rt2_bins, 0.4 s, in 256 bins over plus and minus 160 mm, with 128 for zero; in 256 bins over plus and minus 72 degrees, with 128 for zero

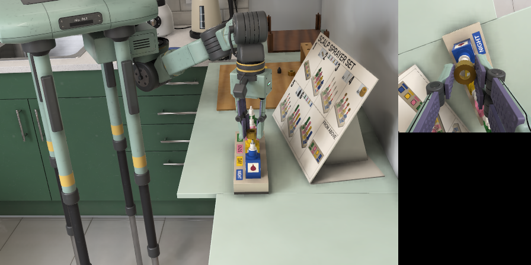R 266 -632 1058, 0 0 -100, -66 75 0, 25. Base. Camera -245 -1577 1585, 33 83 -44, 91 -40 -7

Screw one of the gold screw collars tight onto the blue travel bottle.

0 128 127 110 128 128 128 255 128 128 128
